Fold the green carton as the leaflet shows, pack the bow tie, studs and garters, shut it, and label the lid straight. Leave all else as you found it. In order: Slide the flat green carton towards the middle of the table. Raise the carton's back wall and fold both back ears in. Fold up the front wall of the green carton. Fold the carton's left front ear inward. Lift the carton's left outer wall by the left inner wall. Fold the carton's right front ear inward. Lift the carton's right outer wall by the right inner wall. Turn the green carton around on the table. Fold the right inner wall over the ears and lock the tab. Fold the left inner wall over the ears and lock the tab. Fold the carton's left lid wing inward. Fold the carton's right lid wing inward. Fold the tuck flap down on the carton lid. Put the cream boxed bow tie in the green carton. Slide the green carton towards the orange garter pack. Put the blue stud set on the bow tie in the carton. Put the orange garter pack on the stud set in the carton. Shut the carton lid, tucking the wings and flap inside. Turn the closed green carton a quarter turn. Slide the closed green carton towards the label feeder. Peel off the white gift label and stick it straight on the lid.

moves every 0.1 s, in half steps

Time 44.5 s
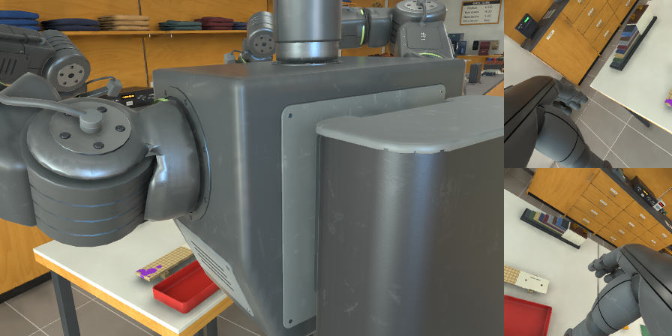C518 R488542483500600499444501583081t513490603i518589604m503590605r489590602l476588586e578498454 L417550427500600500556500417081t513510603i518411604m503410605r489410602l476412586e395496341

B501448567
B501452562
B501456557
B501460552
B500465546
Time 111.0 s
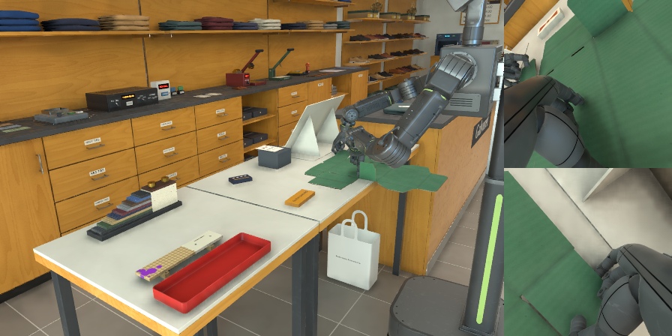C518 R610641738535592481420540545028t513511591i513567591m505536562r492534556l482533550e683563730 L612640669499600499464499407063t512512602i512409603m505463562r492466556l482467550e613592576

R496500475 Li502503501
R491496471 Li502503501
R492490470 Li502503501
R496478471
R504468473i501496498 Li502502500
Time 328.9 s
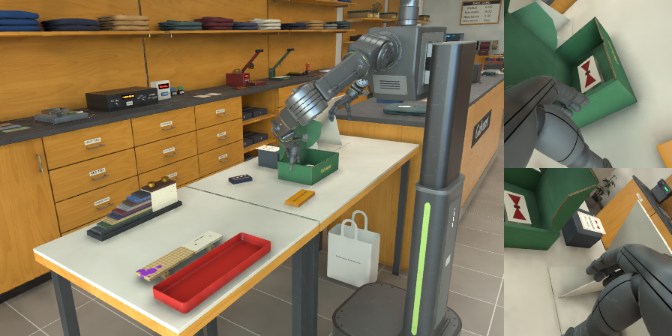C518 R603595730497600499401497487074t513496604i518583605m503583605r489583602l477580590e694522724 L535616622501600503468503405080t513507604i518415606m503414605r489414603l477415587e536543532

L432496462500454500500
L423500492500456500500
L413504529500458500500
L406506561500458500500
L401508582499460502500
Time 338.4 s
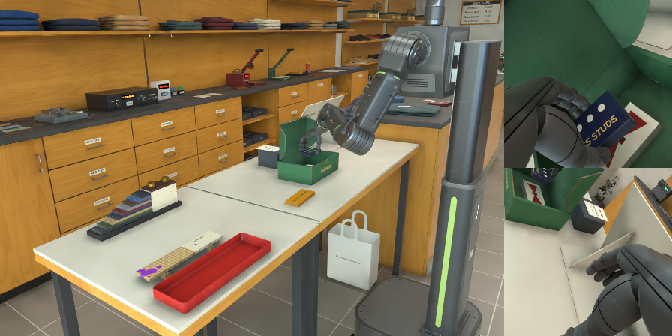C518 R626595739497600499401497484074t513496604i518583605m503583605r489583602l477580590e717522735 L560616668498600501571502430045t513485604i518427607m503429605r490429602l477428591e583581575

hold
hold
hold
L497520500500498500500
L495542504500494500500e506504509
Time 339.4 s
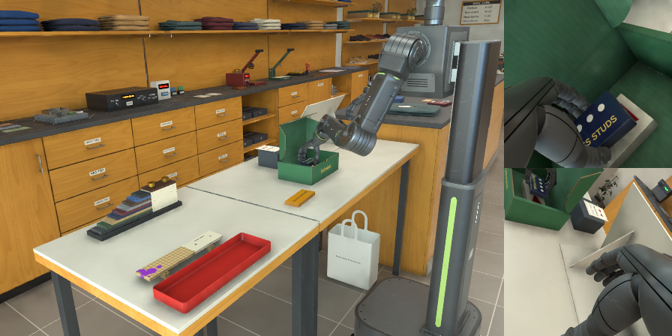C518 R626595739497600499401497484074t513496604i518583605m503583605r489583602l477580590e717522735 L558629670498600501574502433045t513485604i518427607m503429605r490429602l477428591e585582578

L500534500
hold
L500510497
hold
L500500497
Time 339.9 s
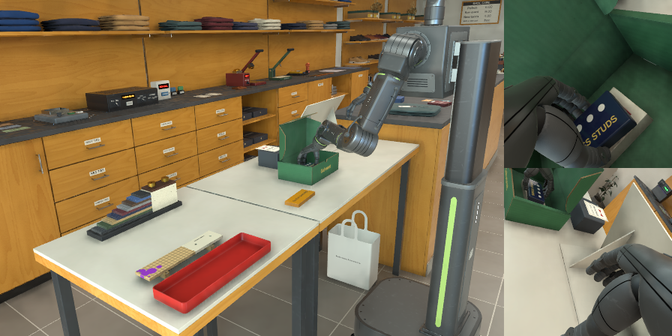C518 R626595739497600499401497484074t513496604i518583605m503583605r489583602l477580590e717522735 L558634670497600502574503433045t513485604i518427607m503429605r490429602l477428591e587583579

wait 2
Lt499491499m501508499r500502500
Lt500499500i500501500m500501500r500501500
Lt500501500i500499500m500499500r500499500l500499500
Lt500501500i500498500m500498500r500498500l500498500
Lt500501500i500497501m500498500r500497500
Lt500502500i500496500m500497500r500497500l500497500
Lt499514500i500492499m500492500r500492500l500492498
Lt499520500i500491498m500488500r500489500l500489496
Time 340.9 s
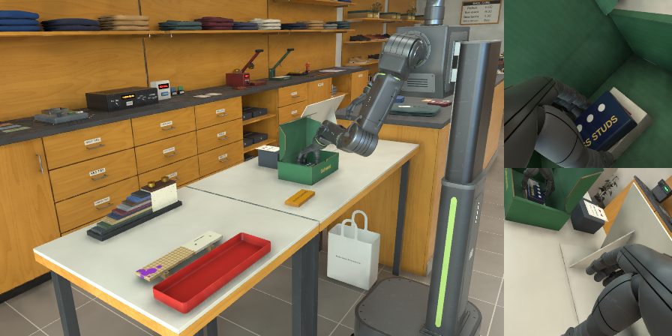C518 R626595739497600499401497484074t513496604i518583605m503583605r489583602l477580590e717522735 L558634670497600502574503433061t513494605i518419607m503422606r490422603l477421590e587583579

Lt499518499i500491498m500488500r500488500l500490496
Li500494498l500494497
hold
Li500497499
hold
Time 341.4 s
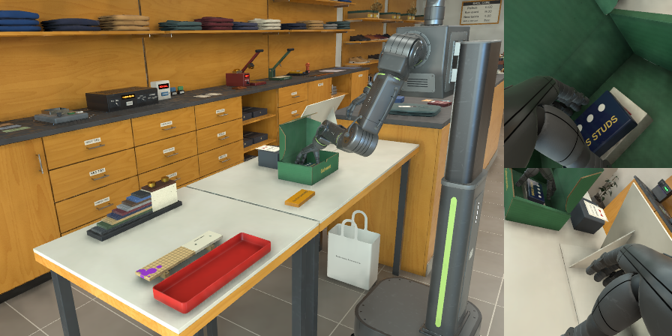C518 R626595739497600499401497484074t513496604i518583605m503583605r489583602l477580590e717522735 L558634670497600502574503433081t512509604i518413605m503412606r490412602l477414587e587583579

hold
hold
hold
L503482495i500501500
L509452491
L512424486
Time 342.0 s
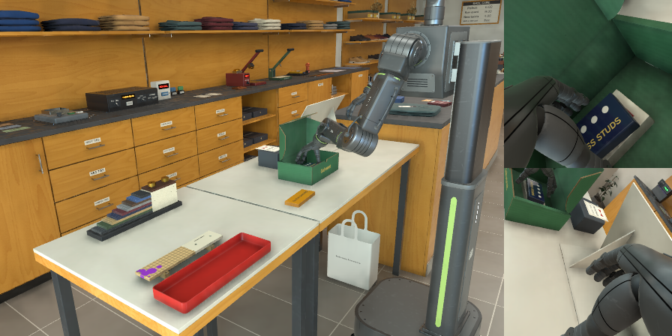C518 R626595739497600499401497484074t513496604i518583605m503583605r489583602l477580590e717522735 L558631670497600502574503433081t512509604i518414605m503412606r490412602l477414587e587583578

L516408484
L511412471500498500500
L501428450i500497499e478484458
L486450422498496499500
L473470396498494499500
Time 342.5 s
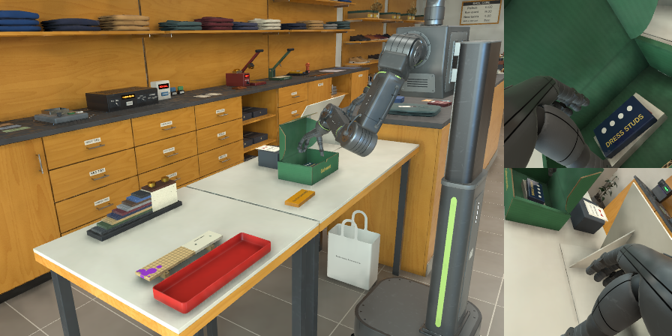C518 R626595739497600499401497484074t513496604i518583605m503583605r489583602l477580590e717522735 L559616663497600502575503434081t512509604i518415606m503412606r490412602l477414587e584581571

L466484378500492500500
L463492369500492500500
L461494368500492500500
L459494366500492500500
L461494368500492500500
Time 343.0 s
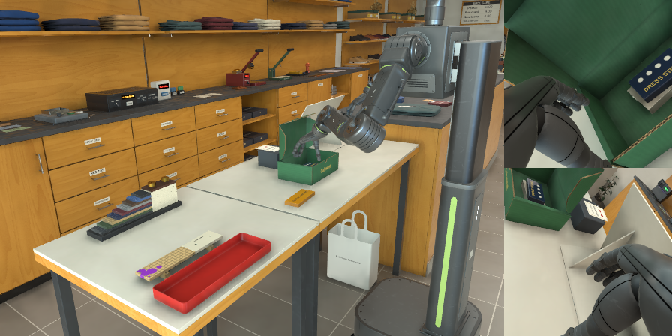C518 R626595739497600499401497484074t513496604i518583605m503583605r489583602l477580590e717522735 L552614639498600502579503438081t512509604i518415606m503412606r490412602l477414587e582570548

L459494366500492500500e487392390
L459494366498492499500
L461494368498492499500
L463498371498492499500
L466504381500492500500
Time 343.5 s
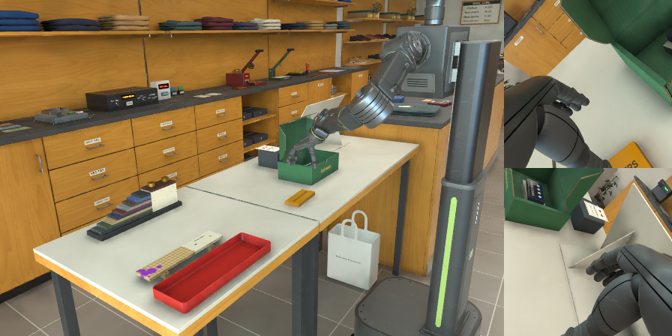C518 R626595739497600499401497484074t513496604i518583605m503583605r489583602l477580590e717522735 L543613610498600502582503443081t512509604i518415606m503412606r490412602l477414587e579547527

L471520402
L480540427499496502500
L487564452
L494582474
L498578489
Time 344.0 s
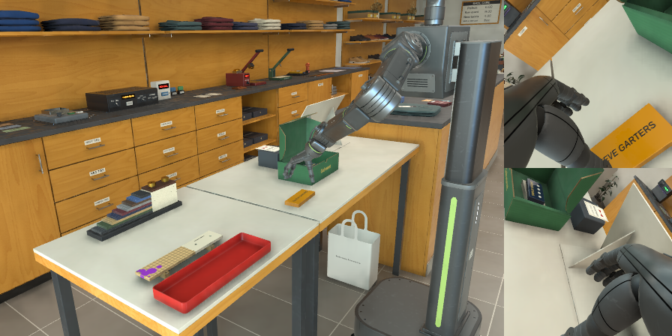C518 R626595739497600499401497484074t513496604i518583605m503583605r489583602l477580590e717522735 L539621598498600502584503445081t512509604i518415606m503412606r490412602l477414587e582541523

L502552497
L503526500500500500500
L503508500
hold
hold
L503520500t500495501i500501500m500502500r500502500l500502501
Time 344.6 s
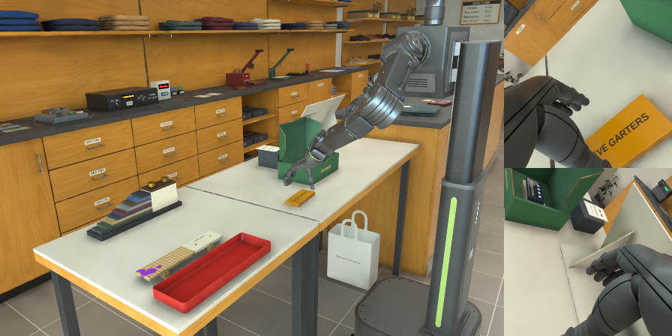C518 R626595739497600499401497484074t513496604i518583605m503583605r489583602l477580590e717522735 L539628598498600501584503445081t512509604i518415606m503412606r490412602l477414587e585547524

L504542498t500493501i500503500m500504500r500504500l500504502
L507560497i500502500l500503502
L507562497t500496500i500499499m500504500r500504500e518544520
L506546499t500497500m500504500r500504500l500502501
Lt500497500m500504500r500504500l500504502
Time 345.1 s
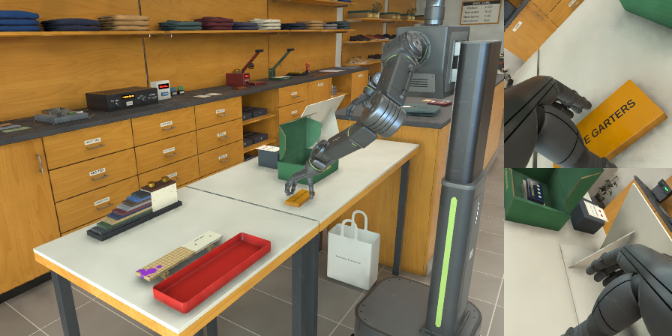C518 R626595739497600499401497484074t513496604i518583605m503583605r489583602l477580590e717522735 L540638598498600501584503445069t513501605i517421607m503417606r490418602l477418589e588554527

Lt500496500i500492498m500504500r500504500l500504502
Lm500504500r500504500l500505502
Lt500497500m500504500r500504500l500504502
Lt500497500m500505500r500504500l500505501
Lt500497500m500505500r500504500l500505500
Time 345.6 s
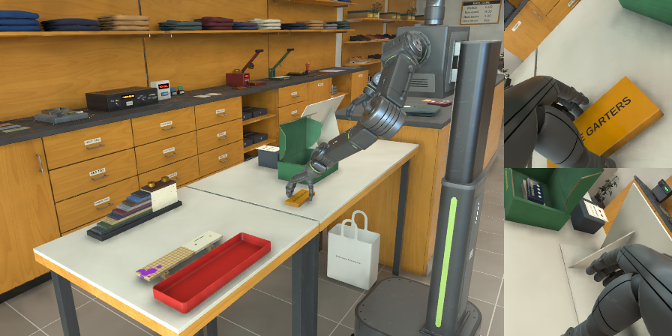C518 R626595739497600499401497484074t513496604i518583605m503583605r489583602l477580590e717522735 L540639598498600501584503445066t513497605i517413605m503423606r490423602l477424592e588555527

Lt500497500m500505500r500504500l500504500
Lt500497500m500505500r500504500l500501499
Lt500497500m500505500r500504500l500499499
Lt500500499m500500499r500498500l499494498
Lt500493500i500504501m500501499l499492498
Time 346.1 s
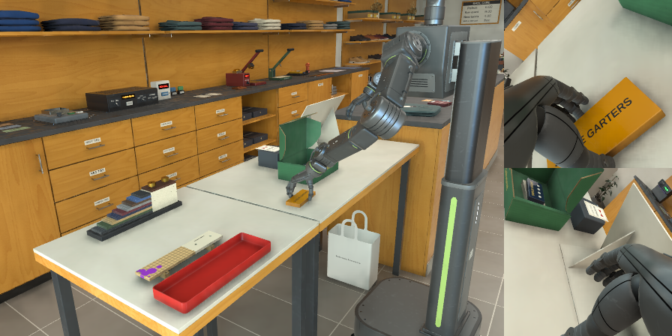C518 R626595739497600499401497484074t513496604i518583605m503583605r489583602l477580590e717522735 L540639598498600501584503445061t513495605i517413605m503429606r490428602l478432593e588555527

Lt500485499i500508502m500503499
L501494498t501482498i500509502m500505499
L501466498t500485499m501507500
L501434498t500486498i500506500m501513498r500503500l500502500
L501408498t499487498i500505500m501515498
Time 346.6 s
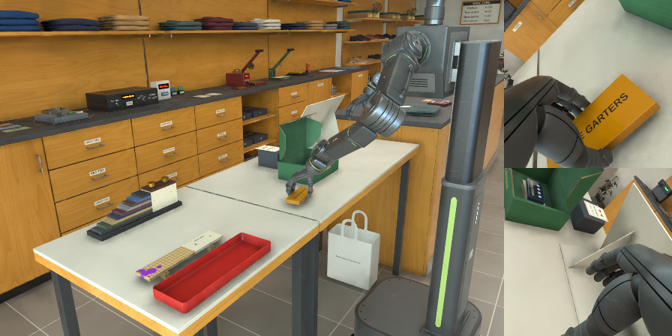C518 R626595739497600499401497484074t513496604i518583605m503583605r489583602l477580590e717522735 L540635598498600501584503445052t514488605i517423607m503425605r490425602l477425592e587552526

L503396500t499486498r500504500l500503500
L506400509l500500499
L509408521500502500500i500502500r500503500
L515432545500504500500e464470509
L521454571500506500500
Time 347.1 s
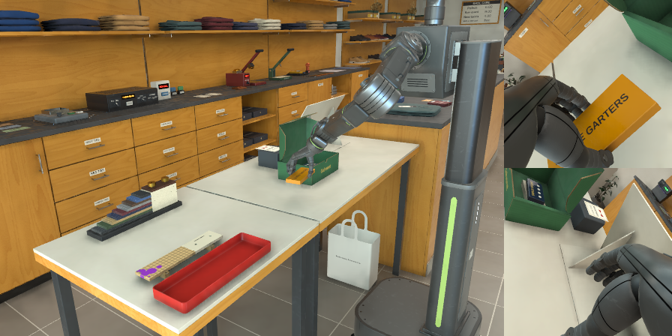C518 R626595739497600499401497484074t513496604i518583605m503583605r489583602l477580590e717522735 L541617600497600501583503445051t514489605i517425607m503427605r490427602l478431593e581539522

L527476594500508500500t498484497i500501500
L532490611500510500500
L536498623500510500500
L540502628501512498500
L538502630501512498500
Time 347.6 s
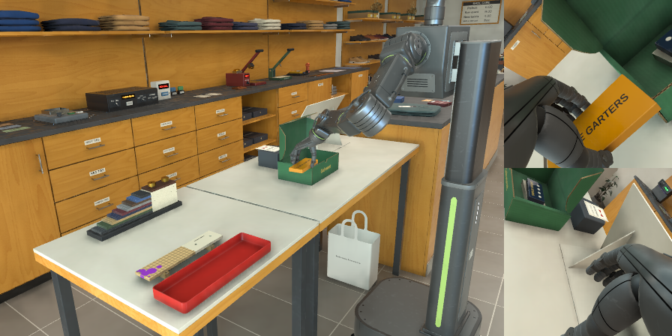C518 R626595739497600499401497484074t513496604i518583605m503583605r489583602l477580590e717522735 L546615619497600501581503441051t513489604i517425607m503427605r489427602l478431593e580556533

L538502630503512500500
L537502629502512501500
L537502629502512501500
L536502626502510501500
L536502626500510500500t497484498
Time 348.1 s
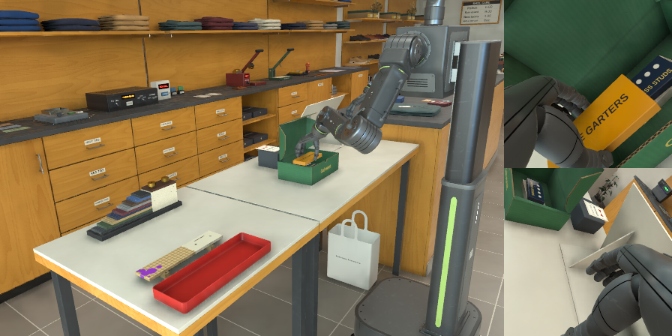C518 R626595739497600499401497484074t513496604i518583605m503583605r489583602l477580590e717522735 L553616644498600501576503435051t513489604i517425607m503427605r489427602l478430593e581574555

L536502626500510500500e503544622
L535502620500510500500e502532616
L527500587502508501500
hold
L507498517
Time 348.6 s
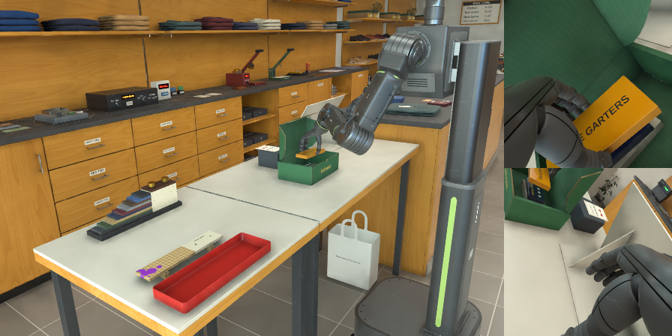C518 R626595739497600499401497484074t513496604i518583605m503583605r489583602l477580590e717522735 L560616668498600501571502430051t512490604i517425607m503427605r489427602l478430593e582580575

hold
hold
hold
L496524502501496498500
L491546506501494498500
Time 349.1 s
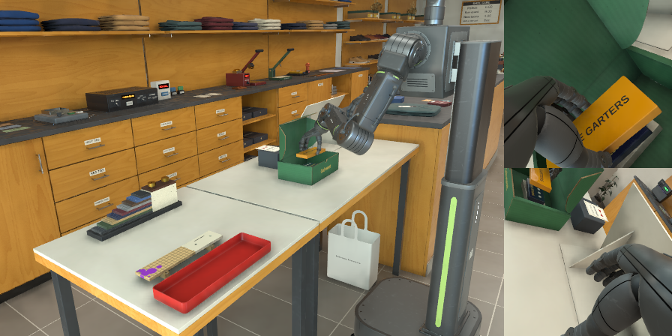C518 R626595739497600499401497484074t513496604i518583605m503583605r489583602l477580590e717522735 L560616669498600502571503430051t512490604i517425607m503427605r489427602l478429593e582580576

L490562508500492500500
L490562508500492500500
L494552505
L497540500
L498524499
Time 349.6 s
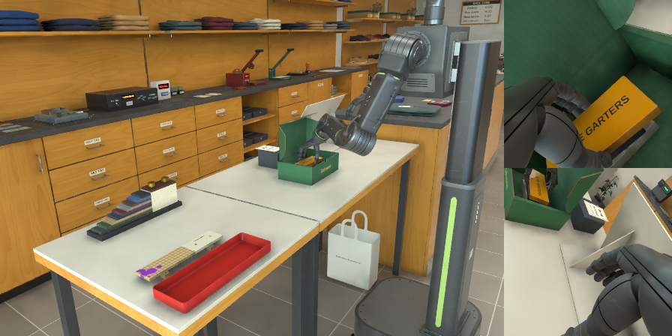C518 R626595739497600499401497484074t513496604i518583605m503583605r489583602l477580590e717522735 L558627670498600501575502433051t512490604i517425607m503427605r489427602l478429593e585582578

Lt500484497m501512498l499499499
hold
hold
hold
Re501510498
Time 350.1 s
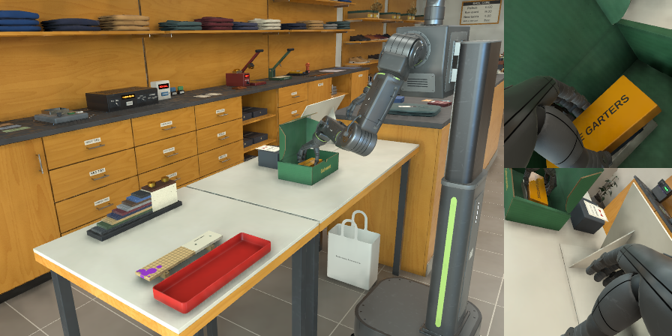C518 R626595739497600499401497484074t513496604i518583605m503583605r489583602l477580590e717522735 L558630670498600501575503433051t512489604i517425607m503427605r489427602l477431593e586583578

Re506520495
Re509530491
Re512532489
Re510532490
Re508536489
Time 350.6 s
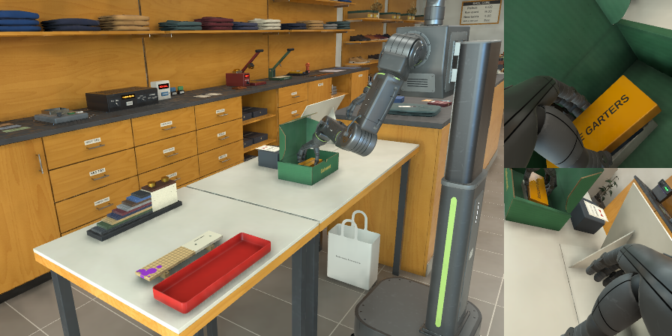C518 R626595739497600499401497484074t513496604i518583605m503583605r489583602l477580590e718527733 L558630670498600502575503433051t513489604i517425607m503427605r489427602l477431593e586583578

Re506538487
Re508542486
Re506542485
hold
hold
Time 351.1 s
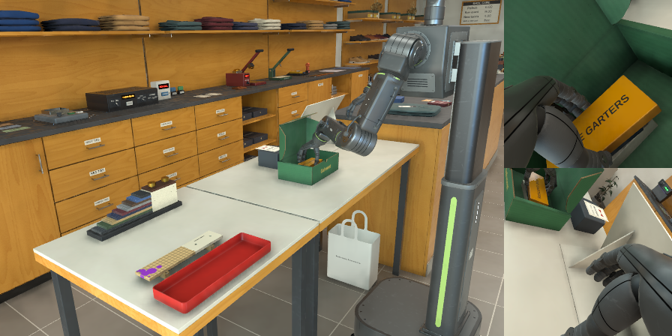C518 R626595739497600499401497484074t513496604i518583605m503583605r489583602l477580590e720534731 L558630670498600502575503433051t513489604i517425607m503427605r489427602l477430593e586583578

hold
hold
hold
R475486466500500503500t500501500i500499500m500499500r500499500l500499500 Lt499486498m500511498l500497499
R450474433499500504500t500502500r500496500 Lt500494500m500505500r500501500l500499500
R430464405500500507500t500511501i500494501m500497500 Lt500501500i500499500m500499500r500499500l499500500
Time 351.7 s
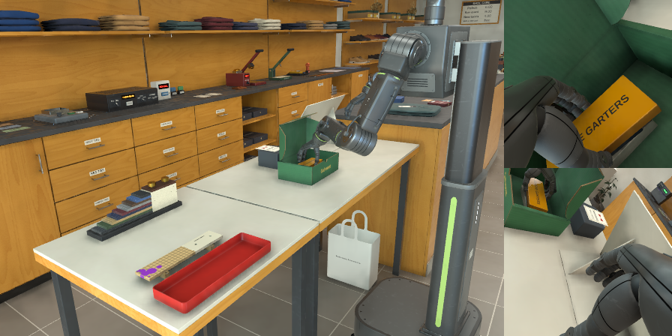C518 R623594736496600499401496484073t513497605i518582605m503582605r489582602l477578591e719536731 L558630671498600501575503433051t513490604i517425607m503427605r489427602l477430593e586583579

R421460393500502507500t500502500i500498500r500499500 Lt500501500l500499500
R419458392500502507500t500508501i500496501m500497501r500499500 Lt500501500i500498500m500498500r500498500l500498499
R419456392499502509500t501520499i500489500m500493500 L502494497t500501500i500497500m500498500r500497500l500497499
R419458392499500509500t500501500i500499500m500499500 L509466491t500503500i500496500m500496500r500496500l500496499
R419458392499500509500t500510499i500495500m500496499 L515434486t500513500i500492499m500492500r500492500l499490497
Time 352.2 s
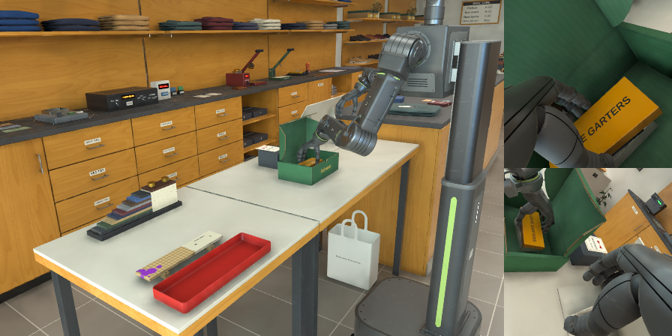C518 R607586715491600499401491485048t513513605i518572606m503576605r489579602l478577591e707546731 L558628670498600502575503433058t513493604i517421607m503423605r489423602l477429593e586583578

R419460396499500509500t499487499i500506499m500502500 L516416477502506501500t500512500i500492498m500494500
R415460409499500509500 L514414466502514501500i500493498l500492497
R410464440500498507500 L509426453502524501500i500498499
R404468474500494507500 L504440439502534501500i500499500l500497499e452458422
R396474512498492506500 L499452431503544502500
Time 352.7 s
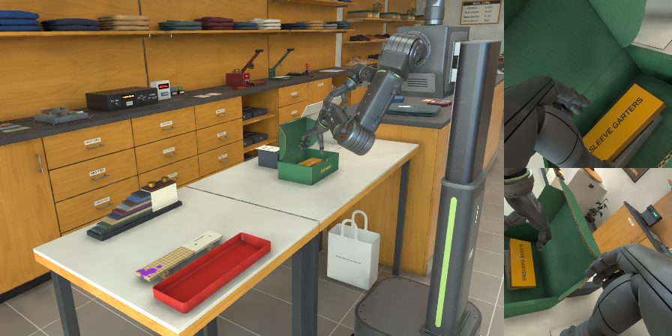C518 R588579700486599498402486484064t512501604i518578605m503578605r489579602l478577591e687555729 L560612662497600503565504424075t513504604i517416606m503418605r489417602l477418589e581579569

R391480541498490506500 L496460426503548502500i500501500
R392486549499490509500 L495462423504550501500i500502500
R397492542499490512500 L495462421504550501500
R410502513498492516500 L492458421504550501500
R426510487497496518500 L486452422504546501500
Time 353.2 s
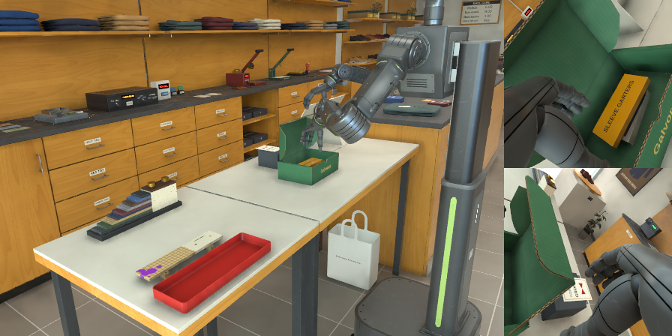C518 R567577707481598495405480477065t512501604i518578605m503578605r489579602l478577591e670554727 L559605648497600507536508407074t513504604i517417606m503418605r489417602l477418589e571563549

R452512478498498516500 L472438424506540502500
L456424427506530502500
R493504493 L442408430506522502500
L431398434506516502500
L422400450507514500500
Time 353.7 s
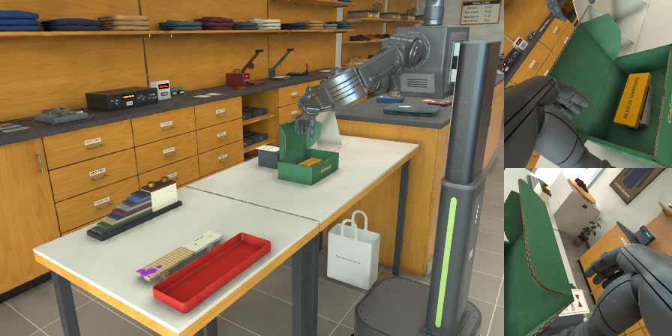C518 R562579704475597494406475477065t512501604i518578605m503578605r489579602l478577591e666557725 L551591635498599511519511402074t513504604i517417606m503418605r489417602l477418589e563534535

L415410472507512500500
L407430508507512500500
L401450543506512502500
L399466571507512500500
L406480588507512500500
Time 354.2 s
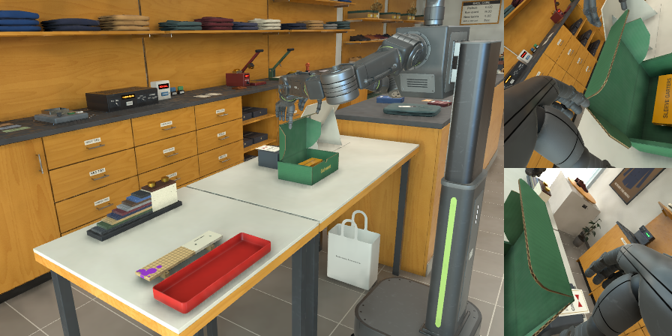C518 R562579704475597494406474477065t512501604i518578605m503578605r489579602l478577591e666557724 L531578637498599516510516402075t513504604i517417606m503418605r489417602l477418589e560532538

L436496592513510502500
L471510587518508503500
L495512563518504503500
L505508535
hold
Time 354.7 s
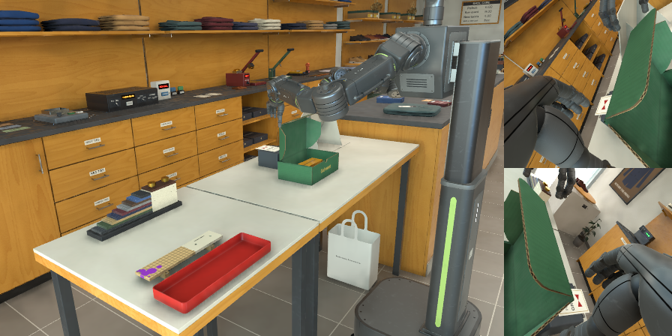C518 R562579704475597494406474477065t512501604i518578605m503578605r489579602l478577591e666557725 L523578652499597525505525403075t513504604i517417606m503418605r489417602l477418589e557546552

hold
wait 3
R503498502 L504498501
hold
L504498501
hold
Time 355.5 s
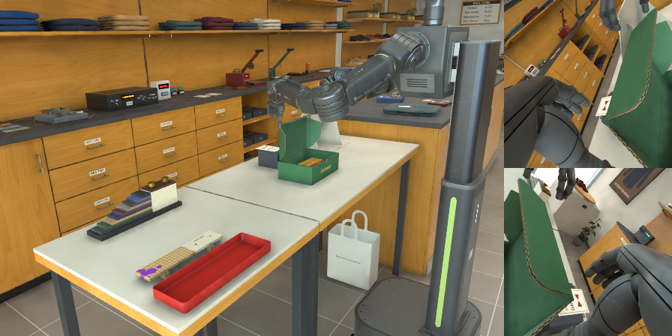C518 R562579704475597494406474477065t512501604i518578605m503578605r489579602l478577591e666557725 L523578652498597526506526404075t513504604i517417606m503418605r489417602l477418589e557547552

hold
R509524504 L506524499t500495501i500504500m500504500r500504500l500502501
R513546506 L510548497
R513558502 L516558502t500496500r500504500l500502501
R507552493 L520550509t500497500i500499500m501500500
R498536479 L528534520t500492501i500502501m500501500
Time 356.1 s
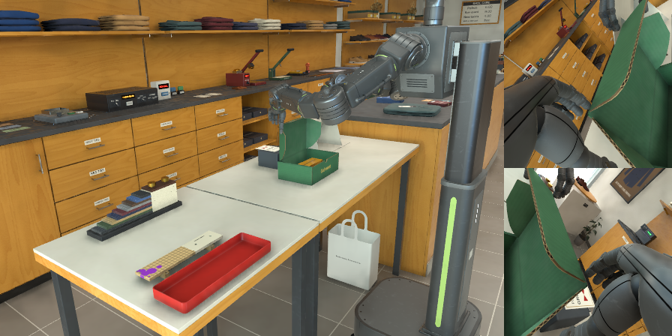C518 R563586705475597494406474477065t512501604i518578605m503578605r489579602l478577591e669559723 L525586652499597526506526404066t513500605i517421606m503421605r489421602l477420590e558550552

R490522466 L532520525t500499500i501500500r500502500l500502501
R484512460 L536512528t500493500i500504500m500503500r500505500l500504502
R485508458499500502500 L538510526502500501500t500488500i500507500m500504500
R495512462498498506500 L538512519506502502500t501484499i500508500m500505499
R504516463498496510500t501501500 L539516510512504501500t501491500i500504500m500502500
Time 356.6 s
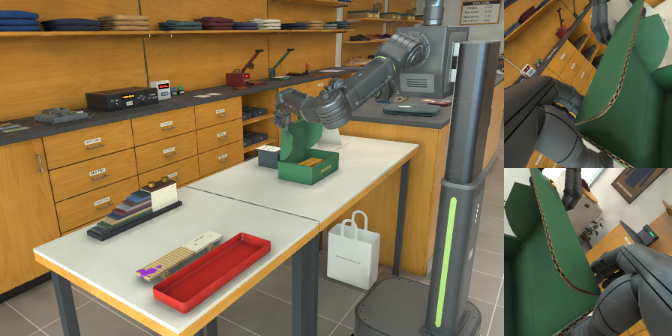C518 R560590698474596494406474477066t512499604i518578605m503578605r489579602l478577591e666562720 L531590657498596527505527404051t512490605i517427606m503425605r489426602l477424591e559553555

R514522466497494515500 L540522502514506500500t501495499i500504500m500504500r500505500l500505500
R517524468496494517500t502503501 L539524496517508500500i501504499m500505500r500508500l500508500
R521530473495492518500 L536530491519510501500t501499500i501503500
R523534477493490520500 L532536489520512499500t502500500i501501500m500502500
R527538480492486521500t502504501 L530540485523514499500t502501500i501499500
